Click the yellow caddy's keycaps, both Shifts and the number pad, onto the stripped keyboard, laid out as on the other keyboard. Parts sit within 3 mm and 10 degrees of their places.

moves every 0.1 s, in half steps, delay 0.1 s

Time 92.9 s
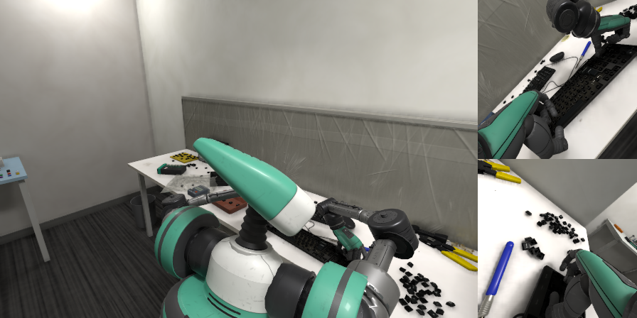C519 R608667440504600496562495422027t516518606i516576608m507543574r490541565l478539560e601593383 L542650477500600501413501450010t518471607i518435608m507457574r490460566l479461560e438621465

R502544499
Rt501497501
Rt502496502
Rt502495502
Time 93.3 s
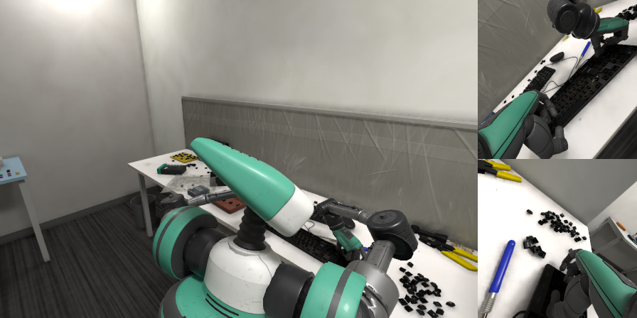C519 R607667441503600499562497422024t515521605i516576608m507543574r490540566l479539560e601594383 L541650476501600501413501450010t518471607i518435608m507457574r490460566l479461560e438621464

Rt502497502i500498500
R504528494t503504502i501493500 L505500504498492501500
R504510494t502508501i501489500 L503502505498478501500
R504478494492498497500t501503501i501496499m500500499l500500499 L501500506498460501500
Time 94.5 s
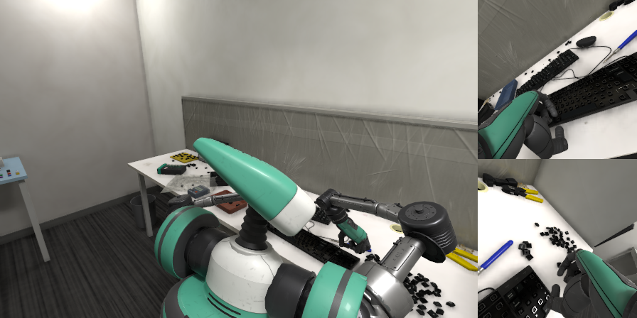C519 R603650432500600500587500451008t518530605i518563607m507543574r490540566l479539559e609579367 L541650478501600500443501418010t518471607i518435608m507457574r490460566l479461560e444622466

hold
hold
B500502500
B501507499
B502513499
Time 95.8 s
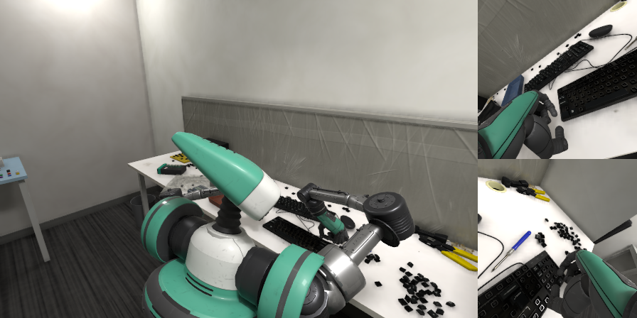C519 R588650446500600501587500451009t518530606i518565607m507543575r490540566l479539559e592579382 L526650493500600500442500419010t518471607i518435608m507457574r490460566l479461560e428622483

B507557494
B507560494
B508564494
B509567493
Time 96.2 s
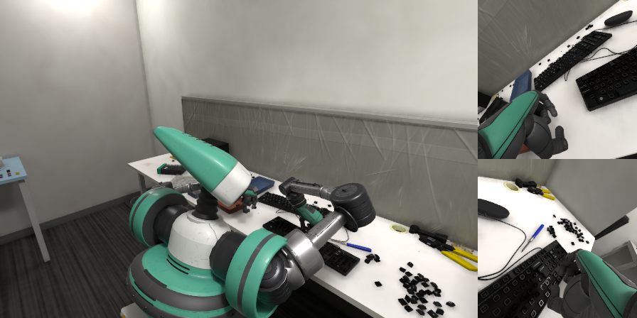C519 R572650461500600501586500449009t518530606i518565607m507543575r490540566l479539559e575579396 L511650509500600500441500420010t518471607i518435608m507457574r490460566l479461560e414622501

B509569493
B509571493
B509573493
B510575492
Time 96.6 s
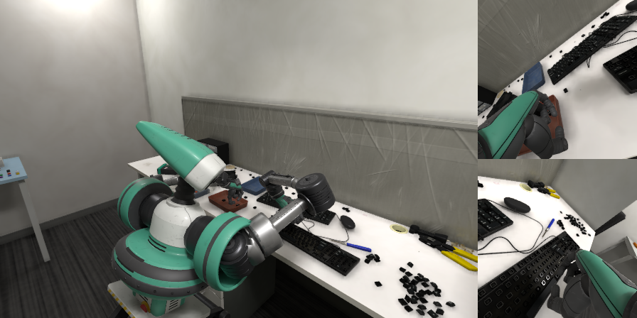C519 R556650478500600500585500448009t518530606i518565607m507543575r490540566l479539559e555579415 L496650527500600500439500421010t518471607i518435608m507457574r490460566l479461560e396622523

B510575493
B510576493
B510576493
B510575492
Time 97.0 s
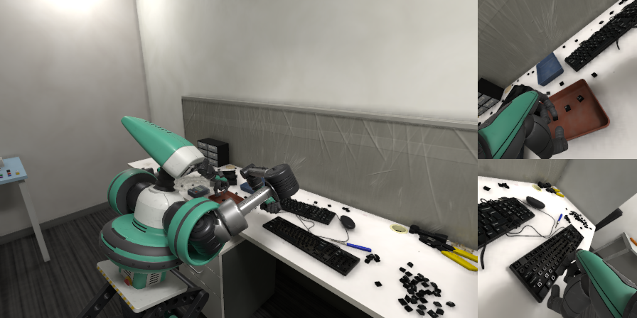C519 R533650501500600500584500446009t518530606i518565607m507543575r490540566l479539559e534579436 L474650552500600500437500422010t518471607i518435608m507457574r490460566l479461560e376622547

B509574492
B509573492
B509572493
B509570493
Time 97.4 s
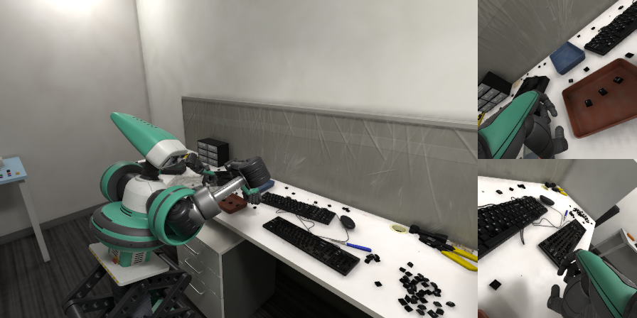C519 R514650522500600500583500444009t518530606i518565607m507543575r490540566l479539559e513579457 L456650574500600500435500424010t518471607i518435608m507457574r490460566l479461560e358622572

B509567493
B508564494
B507560494
B507557494
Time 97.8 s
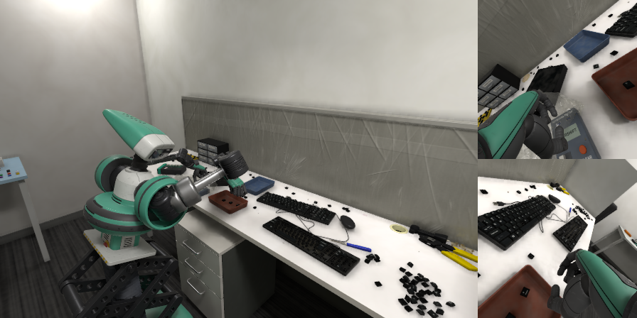C519 R496650542500600500582500442009t518530606i518565607m507543575r490540566l479539559e494579477 L440650595500600500434500425010t518471607i518435608m507457574r490460566l479461560e342622594

B507553495
B506549496
B506544496
B505540496
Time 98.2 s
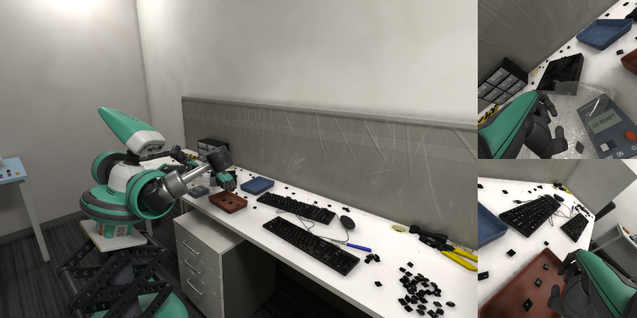C519 R484650556500600500581500441009t518530606i518565607m507543575r490540566l479539559e480579493 L428650610500600500433500426010t518471607i518435608m507457574r490460566l479461560e329622613

B504535496
B503529497
B503524498
B503518498
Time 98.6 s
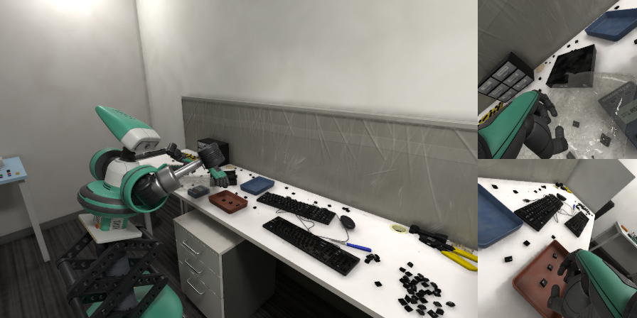C519 R474650568501600500580500440009t518530606i518565607m507543575r490540566l479539559e470579503 L419650623501600500432500427010t518471607i518435608m507457574r490460566l479461560e321622625

B502513498
B501507499
B500504500
B500504500
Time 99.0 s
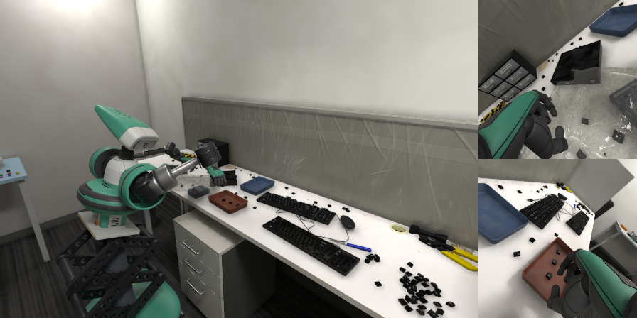C519 R471650573500600500580500440009t518530606i518565607m507543575r490540566l479539559e467579508 L416650628500600500432500427010t518471607i518435608m507457574r490460566l479461560e318622630

B501509499
B502516498
B503522498
B504528498
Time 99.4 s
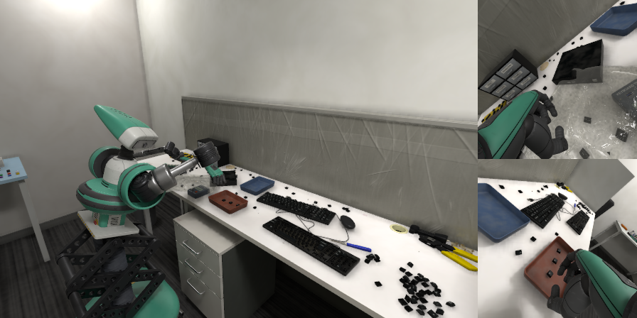C519 R469650574500600501580500439009t518530606i518565607m507543575r490540566l479539559e464579510 L414650629500600500431500427010t518471607i518435608m507457574r490460566l479461560e316622633

B504533497
B504538496
B505542495
B506547495
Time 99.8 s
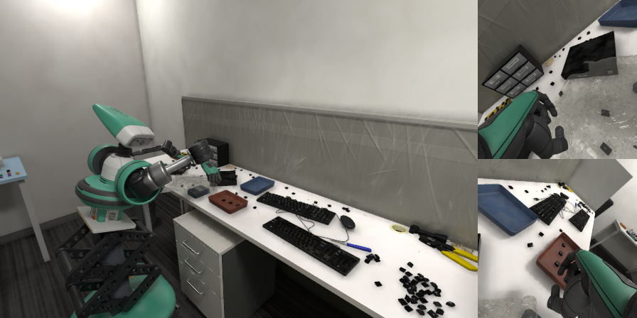C519 R461650584500600500579500439009t518530606i518565607m507543575r490540566l479539559e456579520 L407650640500600500431500428010t518471607i518435608m507457574r490460566l479461560e309622644

B507551495
B507555495
B507559494
B508563493
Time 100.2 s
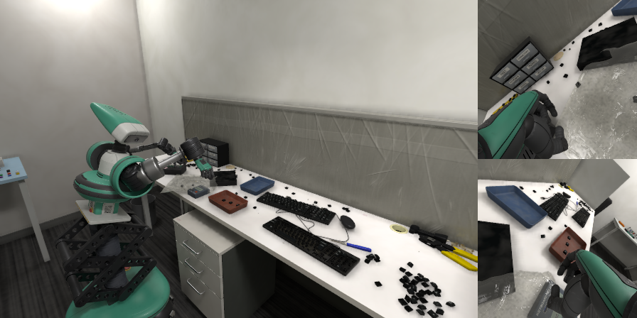C519 R449650600500600500578500438009t518530606i518565607m507543575r490540566l479539559e443579535 L396650656500600500430500429010t518471607i518435608m507457574r490460566l479461560e298622661

B508566493
B509569493
B509571493
B509573493
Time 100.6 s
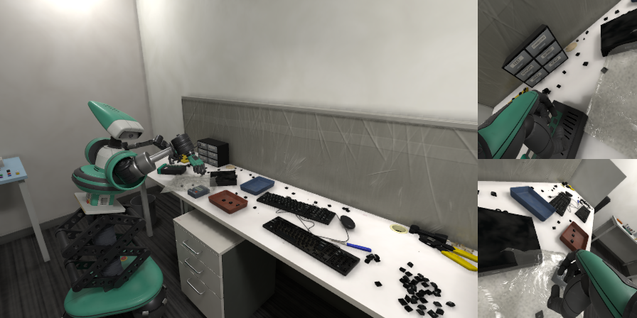C519 R434650620500600500577500436009t518530606i518565607m507543575r490540566l479539559e427579555 L382650677500600500428500430010t518471607i518435608m507457574r490460566l479461560e284622684

B509574493
B510575493
B510575492
B509576492
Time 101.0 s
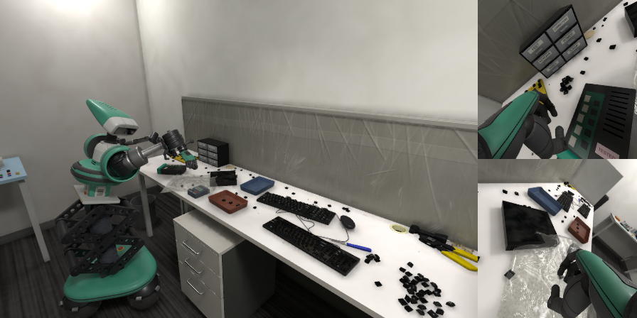C519 R417650643500600500576500434009t518530606i518565607m507543575r490540566l479539559e409579578 L366650701500600500427501432010t518471607i518435608m507457574r490460566l479461560e269622710

B509575492
B510575493
B510573493
B509572493
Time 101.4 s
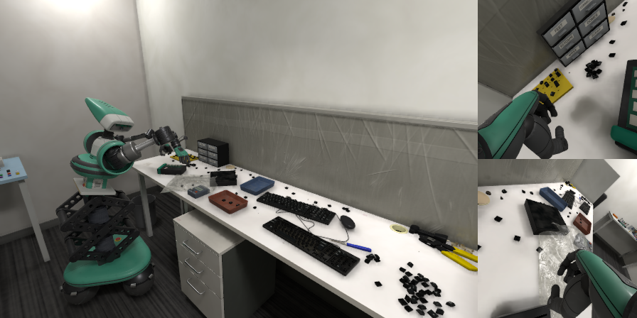C519 R401650667501600500574500433009t518530606i518565607m507543575r490540566l479539559e391579602 L351650726500600500425501433010t518471607i518435608m507457574r490460566l479461560e254622738

B508570493
B508568493
B508564493
B508561494
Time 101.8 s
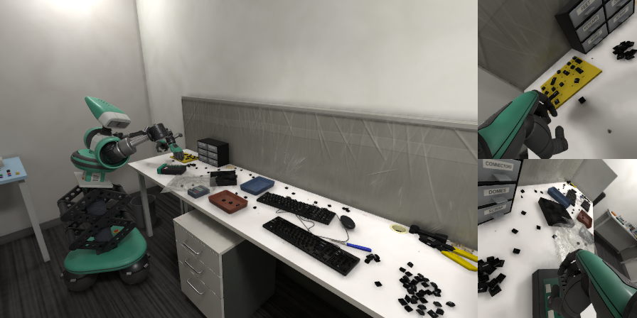C519 R387650687500600500573500431009t518530606i518565607m507543575r490540566l479539559e374579625 L339650747500600500424500435010t518471607i518435608m507457574r490460566l479461560e240622763

B508558495
B507554495
B506549495
B505545495
